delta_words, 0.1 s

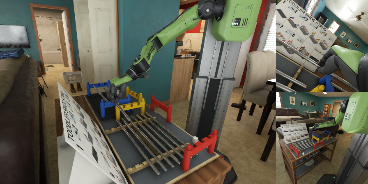R -109 285 665, -26 96 -10, -85 -27 -45, 7, tips 14 37 125, 22 59 127, 4 59 125, -10 40 66. Base. Camera 441, 1 34 94, 100 -3 0

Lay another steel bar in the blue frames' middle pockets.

R left 20 up 2 away 51 ccw 1 tipright 1 close 7t500517494i499492498m500490495r500500500 B500500500
